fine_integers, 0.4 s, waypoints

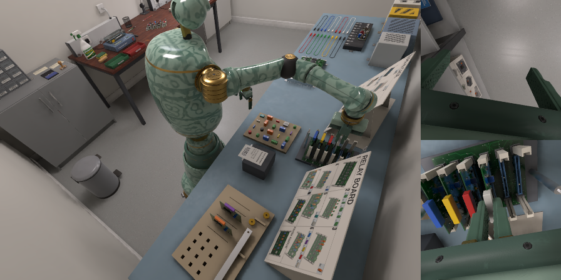R 448 -559 961, 0 -1 -100, 52 -85 1, 9. L 398 105 706, 0 0 -100, 0 100 0, 110. Base. Camera -166 -869 1697, 16 62 -77, 89 -42 -15
44835,-55861,96126,30175,8484,23,866,39811,10507,70586,4,-31406,-4,11000,0,0,0

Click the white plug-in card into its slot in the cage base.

44825,-55837,94012,30168,8483,20,0,39811,10508,70582,4,-31411,-2,11000,6,-3,-3
